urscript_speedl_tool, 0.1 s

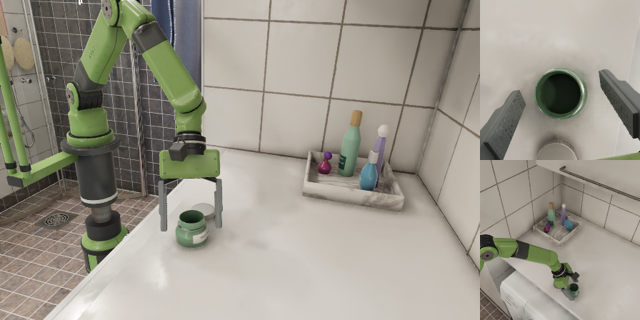R -75 342 494, 8 87 -49, -99 0 -17, 90. Camera 376, 2 39 92, 100 -5 0

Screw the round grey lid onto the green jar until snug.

speedl(in_tool([-0.076, -0.025, -0.133, -0.19, -0.93, 0.44]), a=5)
rq_move(15)
